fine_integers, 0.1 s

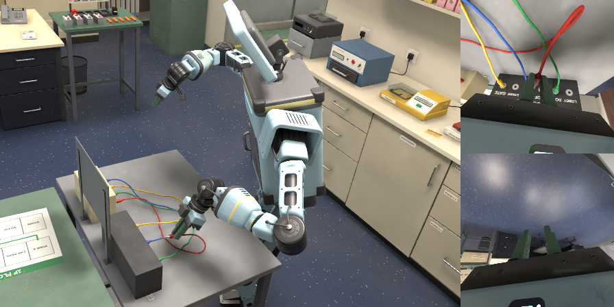R 464 -398 177, 45 -22 -86, 40 92 -2, 29. L 389 362 82, 51 12 -85, -23 97 0, 12. Base. Camera 480 1542 1196, -17 -82 -54, -99 13 11
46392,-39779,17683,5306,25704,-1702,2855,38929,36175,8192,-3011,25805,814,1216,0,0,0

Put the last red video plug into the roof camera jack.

46414,-39779,17670,5306,25707,-1706,2855,40239,37639,7570,-4768,25558,1412,0,2,4,2
